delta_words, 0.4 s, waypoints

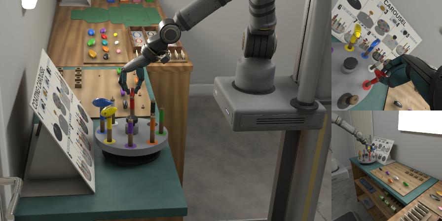R -76 620 1452, -1 100 -5, -100 -1 -2, 9, tips 13 29 104, 21 49 105, 5 52 105. Base. Camera 785, 2 43 90, 100 -5 0

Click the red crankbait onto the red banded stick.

R right 3 down 1 tipaway 0 close 9t502513495i498493497m500493498
